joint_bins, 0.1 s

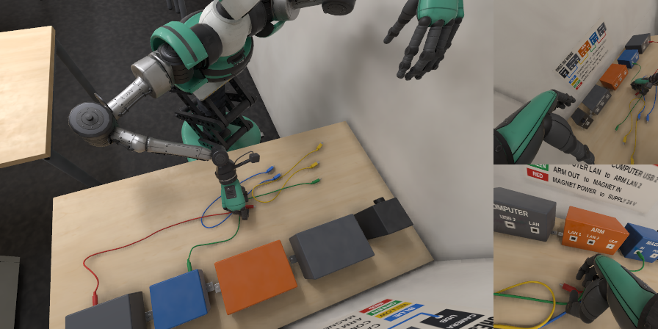R joints 99 91 -102 130 -148 60 -68, 512 -348 759, 29 24 -93, 70 -72 4, 12, tips 17 28 107, 17 66 108, 6 44 74, -10 40 66, -21 39 60. L joints 130 5 -46 45 81 -97 -6, 595 -11 1220, 4 -7 -100, -61 78 -8, 96, tips 15 12 123, 21 -106 124, 4 -106 125, -13 -107 122, -28 -104 102. Torso joints 127. Base. Camera 616 -536 1516, -25 37 -90, 75 66 6

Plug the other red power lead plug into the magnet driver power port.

126 126 127 127 124 127 131 32 128 128 128 128 128 128 128 128 128 128 128 128 128 128 128 128 128 128 128 128 128 128 255 128 128 128 128 128 128 128 128 128 128 128 128 128 128 128 128 128 128 128
